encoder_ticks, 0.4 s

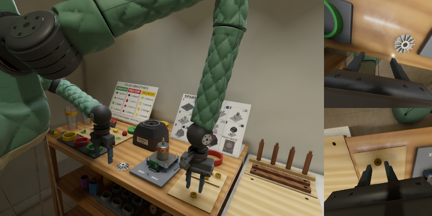R joints -41 131 -42 131 -10 -11 -40, 282 -628 56, 0 0 -100, 20 98 0, 36. L joints 69 4 -108 120 -119 84 104, 356 -203 48, 0 -1 -100, -29 -96 1, 74. Torso joints 860. Base. Camera -314 -654 524, 93 25 -28, 27 -96 3
1579,3542,1564,3533,1936,1919,1594,36,2836,2094,814,3412,700,3002,3232,74,860,0,0,2048

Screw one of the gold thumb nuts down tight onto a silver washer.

1535,3564,1575,3530,1760,1901,1422,36,2836,2094,814,3413,699,3002,3233,74,860,0,0,2048
